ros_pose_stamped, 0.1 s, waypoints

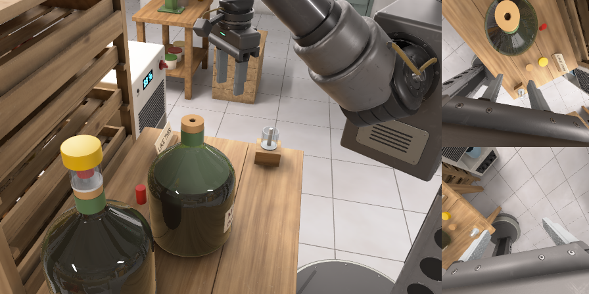R 513 -318 384, 0 0 -100, 0 -100 0, 110. L 366 237 332, 0 1 -100, 94 -33 -1, 52. Base. Camera -75 863 715, 48 -66 -58, -79 -62 5
right_pose: {position: {x: 0.5133, y: -0.3179, z: 0.3836}, orientation: {x: 1.000, y: 0.000, z: -0.001, w: 0.000}}
right_gripper: {position: 0.1100}
left_pose: {position: {x: 0.3656, y: 0.2372, z: 0.3322}, orientation: {x: -0.816, y: -0.578, z: -0.002, w: 0.005}}
left_gripper: {position: 0.0516}
base: {forward: 0.0000, left: 0.0000, turn_left: 0.000}

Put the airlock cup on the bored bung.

right_pose: {position: {x: 0.5127, y: -0.3179, z: 0.3839}, orientation: {x: 1.000, y: 0.000, z: 0.000, w: 0.000}}
left_pose: {position: {x: 0.3678, y: 0.1554, z: 0.3286}, orientation: {x: -0.795, y: -0.607, z: 0.000, w: 0.000}}
left_gripper: {position: 0.0711}
base: {forward: 0.0002, left: 0.0000, turn_left: 0.000}
